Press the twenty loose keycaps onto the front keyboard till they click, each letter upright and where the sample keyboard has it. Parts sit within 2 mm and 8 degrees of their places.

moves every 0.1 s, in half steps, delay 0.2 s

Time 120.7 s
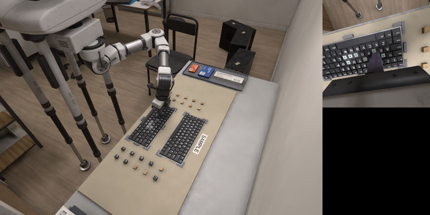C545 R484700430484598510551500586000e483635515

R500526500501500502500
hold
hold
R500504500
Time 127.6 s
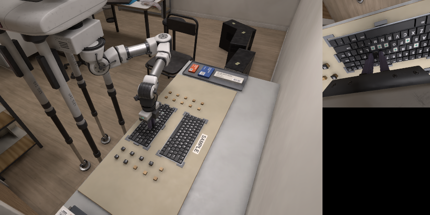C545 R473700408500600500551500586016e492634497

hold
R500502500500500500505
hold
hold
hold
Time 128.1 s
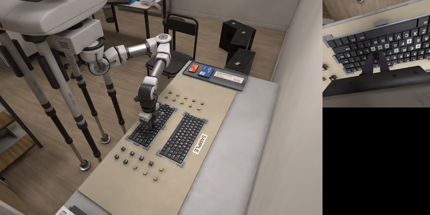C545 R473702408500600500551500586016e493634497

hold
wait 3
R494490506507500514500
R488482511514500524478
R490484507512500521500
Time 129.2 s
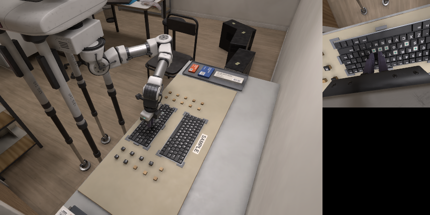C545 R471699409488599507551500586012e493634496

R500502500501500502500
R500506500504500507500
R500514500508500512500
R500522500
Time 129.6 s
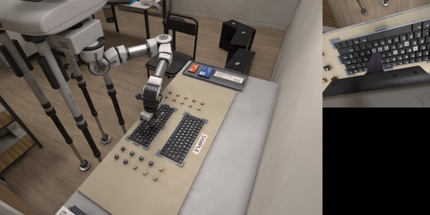C545 R471699409488599507551500586000e493634495

R500528500
R500524500
R500526500501500502500
hold
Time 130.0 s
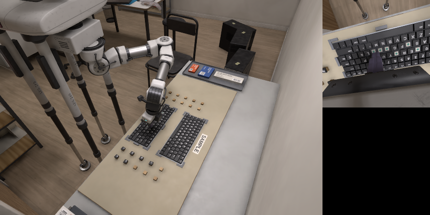C545 R471702409483598511551500586000e494636494

hold
R500504500
R501484497500500500532
R502468474497498495500
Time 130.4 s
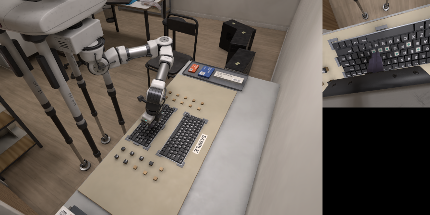C545 R471702409483598511551500586000e494637493

R502458446492498488500
R504468413491496482500
R507482396489494481500
R506492387489494481500
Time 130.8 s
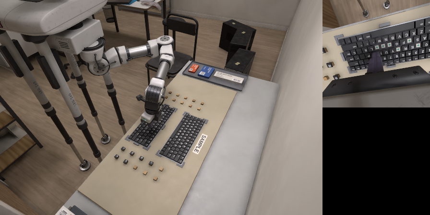C545 R471698406484598509551500586000e495633490

R506496387492494484500
R507500385493496490500
R508502386497496495500
R506502397499494498500
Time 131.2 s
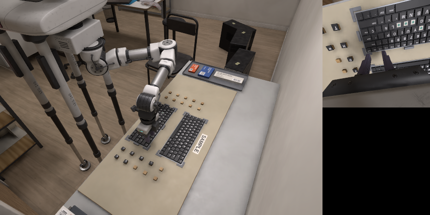C545 R472694382498600502547499588032e498630470

R506502412
R505504439
R503504462498498501500
R503502483
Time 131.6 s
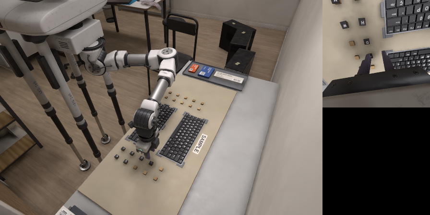C545 R473694361500600501544499590032e497630449

R501500494
hold
hold
R500514500
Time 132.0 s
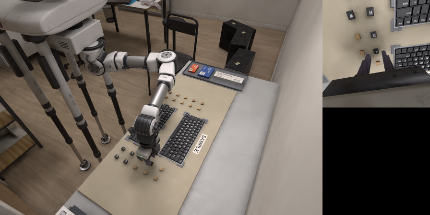C545 R473695356500600500543500590032e496631445

R500530500e501520497
R500536500e501522497
R499528498e501522497
R500516500e501512502
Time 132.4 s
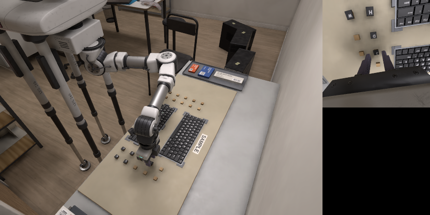C545 R473696356500600500543500590032e496632445

R500508500
hold
hold
R500498500500500500483
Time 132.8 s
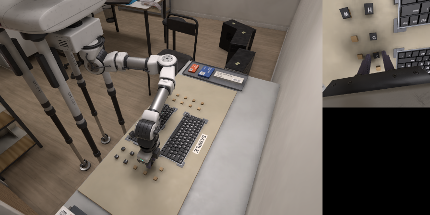C545 R473702356500600500543500590032e496635445

hold
R500500500
hold
hold
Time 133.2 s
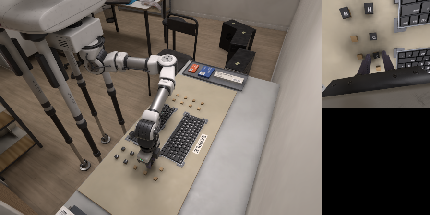C545 R473701356500600500543500590032e496635445

hold
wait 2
R500486500
R499474503
R499468520
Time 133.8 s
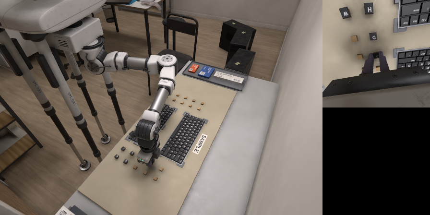C545 R473702356500600500543500590016e496635445

R498474544500502500500
R496482573
R494488595500504500500
R494494605500506500500
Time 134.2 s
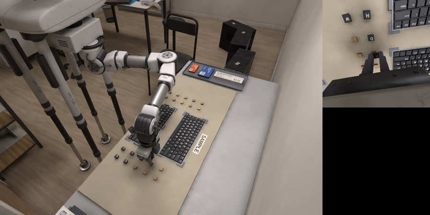C545 R473696360500600500544500590016e497632449

R493498608502506499500
R492502607502506499500
R492502607
R494504605501504502500
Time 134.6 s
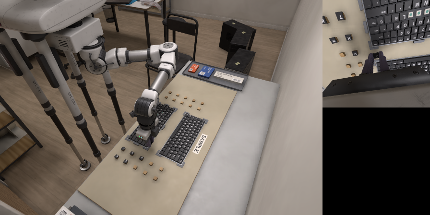C545 R472694380500600499547500588016e498630468

R494506605501506502500
R494514595501506502500e468510603
R494520581e468514582
R496522551501502502500
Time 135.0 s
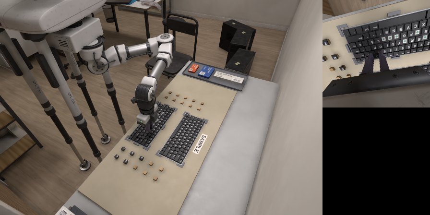C545 R472695402500600499550500587016e495630490

R498518526
hold
R499504503502500499500
hold
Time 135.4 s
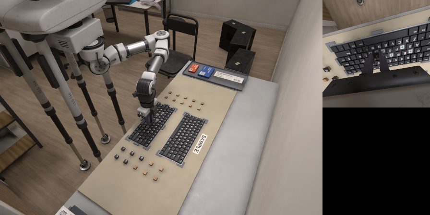C545 R471699413500600499551501586016e490632503

hold
hold
R502506499
R502510499
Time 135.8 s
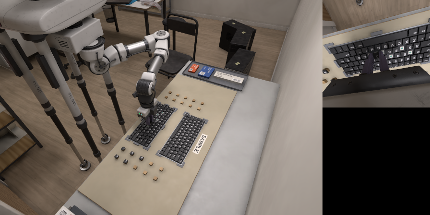C545 R471700414500600500551500586016e490632503

R500512500
R500510500
hold
R500502500500500500505
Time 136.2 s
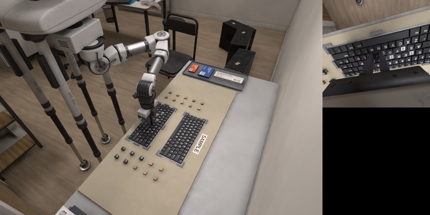C545 R471701414500600500551500586016e490633503

hold
hold
hold
hold
hold
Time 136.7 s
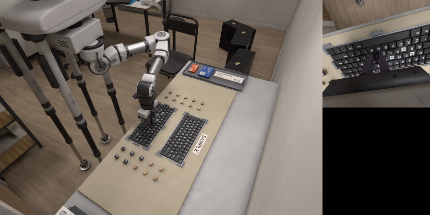C545 R471702414500600500551500586019e490633503

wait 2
R493490504507500514500
R486480507514500524478
R489482505512500521500
hold
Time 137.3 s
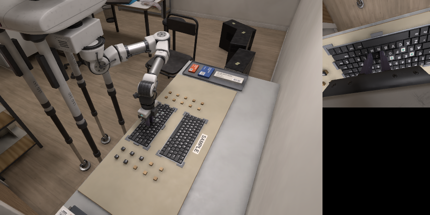C545 R470701414494600503551500586021e490633502

hold
R500500500
hold
hold
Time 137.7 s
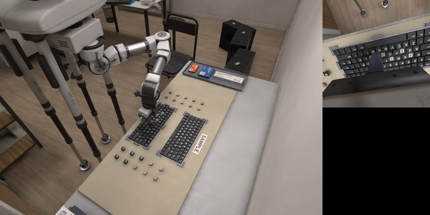C545 R469699415488599507552500586000e491633501

R500506500504500507500
R500514500508500512500
R500524500507500510500
R500526500
R498522501
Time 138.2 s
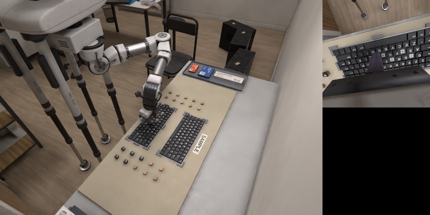C545 R469700415485599509551500586000e492634499

R500524500
R498526501
hold
hold
R498504501
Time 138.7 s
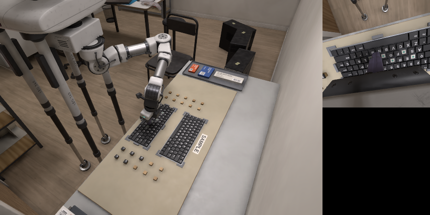C545 R469702415483598510552500586000e492635499

R498484497500500500532
R497468473498500497500
R493458447493502490500
R490468417489502483500
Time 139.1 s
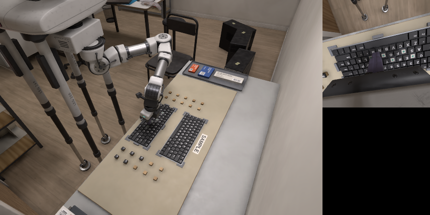C545 R469700414483598510551500586000e492634499

R490482399488502479500
R488492390489500481500
R487496388490500485500
R488500390493500490500
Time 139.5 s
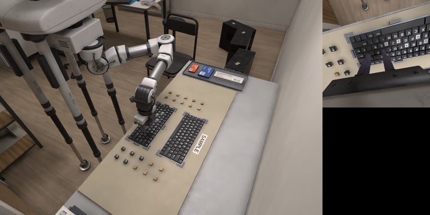C545 R467694397495600504553499585032e496630485

R490502391
R490502399
R490504413498502501500e494514415
R493504440
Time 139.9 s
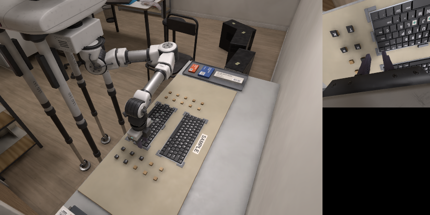C545 R464694377500600501552499585032e498628462

R497502463
R500500483
hold
hold
